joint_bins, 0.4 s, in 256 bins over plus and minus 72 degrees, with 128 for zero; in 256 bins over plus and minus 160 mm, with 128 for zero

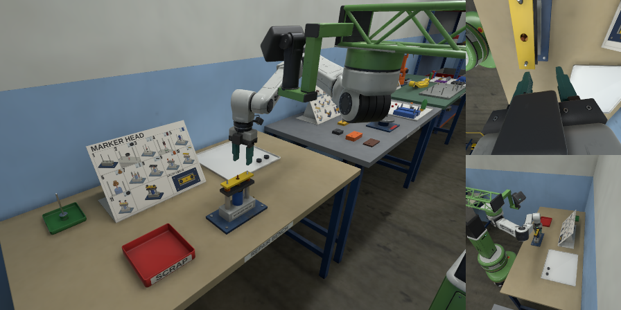R joints 27 101 -103 141 87 -73 4, 644 197 1004, 0 0 -100, 95 32 0, 48. Torso joints 461. Base. Camera -75 765 1484, 72 -52 -45, -59 -81 0

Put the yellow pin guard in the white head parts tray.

111 124 124 127 123 127 163 130 128 128 128 128
